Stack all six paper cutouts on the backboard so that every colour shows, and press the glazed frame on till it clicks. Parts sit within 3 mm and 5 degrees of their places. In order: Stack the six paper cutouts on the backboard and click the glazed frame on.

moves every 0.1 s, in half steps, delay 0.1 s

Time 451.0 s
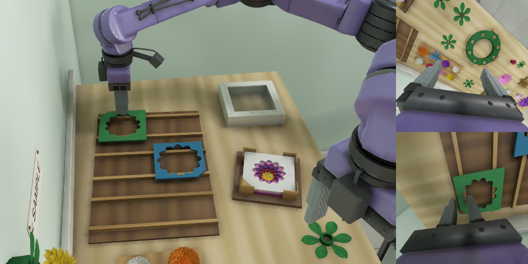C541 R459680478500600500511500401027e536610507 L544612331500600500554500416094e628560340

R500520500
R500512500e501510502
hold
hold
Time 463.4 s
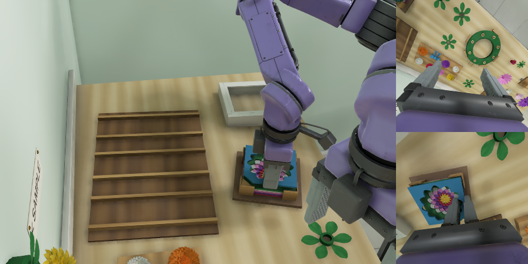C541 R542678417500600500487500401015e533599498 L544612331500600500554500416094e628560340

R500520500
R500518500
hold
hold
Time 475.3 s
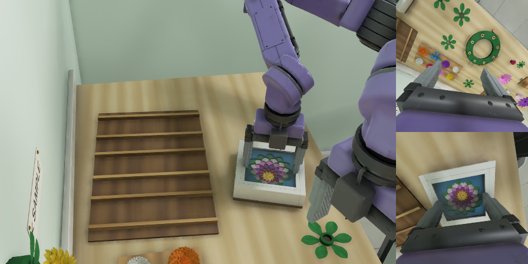C541 R543678429499600499599501486094e539606511 L545612331500600500554500416094e628560340

R501500502
R500466500
R500424500
R499380498500500500500
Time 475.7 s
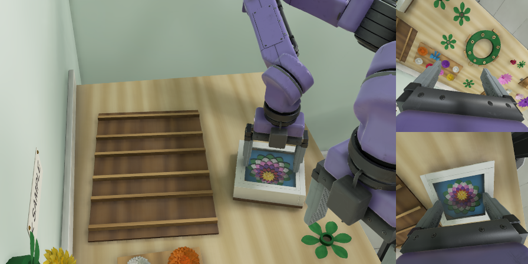C541 R543675429500600500599500486094e539605511 L544613331500600500554500416094e628561340

R495362494e511460504
R479372484
R464398473
R458438468
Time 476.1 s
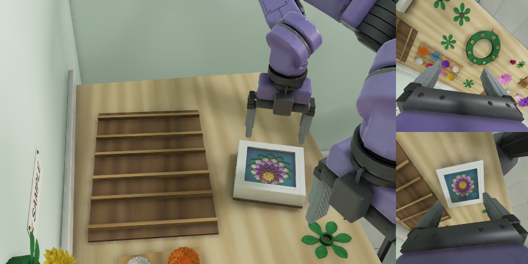C541 R542656428500600500599500486094e541599512 L544612331500600500554500416094e628560340

R463470471
R477490482
hold
R496500498
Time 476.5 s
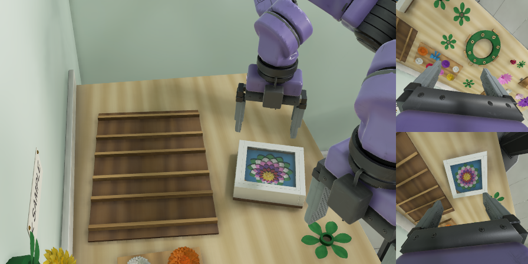C541 R536648423500600500599500486094e539594507 L544612331500600500554500416094e628560340

hold
hold
hold
hold
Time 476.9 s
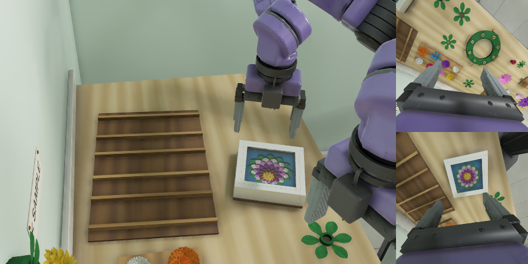C541 R535648423500600500599500486094e539594507 L544612331500600500554500416094e628560340

hold
hold
hold
hold
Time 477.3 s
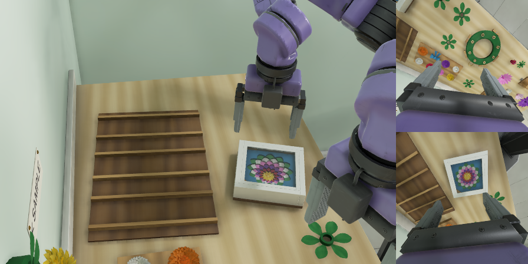C541 R535648423500600500599500486094e539594507 L544612331500600500554500416094e628560340

done
